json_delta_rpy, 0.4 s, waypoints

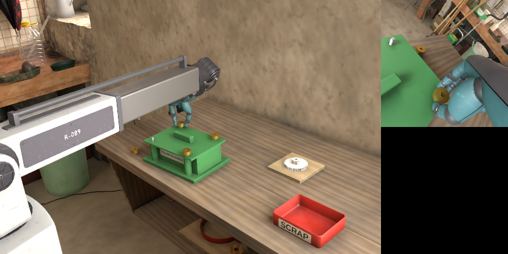R 824 131 104, 0 0 -100, -16 99 0, 21, tips 16 28 122, 24 65 123, 6 64 122, -8 28 65, -17 31 57. Base. Camera -257 -791 743, 70 57 -42, 60 -79 -7

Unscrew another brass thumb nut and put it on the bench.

{"arm": {"position": {"x": -0.6, "y": -0.5, "z": 0.9}, "rotation": {"roll": -0.1, "pitch": -0.1, "yaw": -9.5}, "grip": 0.26, "thumb": {"thumb_x": -0.2, "thumb_y": -1.9, "thumb_z": 0.1}, "index": {"index_x": 0.0, "index_y": 1.1, "index_z": 0.0}, "middle": {"middle_x": 0.0, "middle_y": 1.1, "middle_z": 0.0}, "ring": {"ring_x": 0.0, "ring_y": 0.0, "ring_z": -0.5}, "little": {"little_x": 0.4, "little_y": 0.0, "little_z": 0.7}}}
